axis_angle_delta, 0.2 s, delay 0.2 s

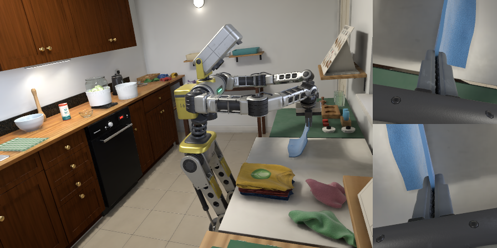R 546 22 980, 3 38 -93, 100 -2 2, 3. L 549 245 984, 1 -53 -85, -100 2 -3, 3. Base. Camera 519 -1425 1501, -38 87 -31, 92 36 -14

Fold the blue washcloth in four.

right position: 0.0 0.0 1.6; rotation: 0.01 1.00 -0.01 1.7; gripper: 0.0
left position: 0.0 0.0 1.6; rotation: 0.00 1.00 0.00 1.1; gripper: 0.1
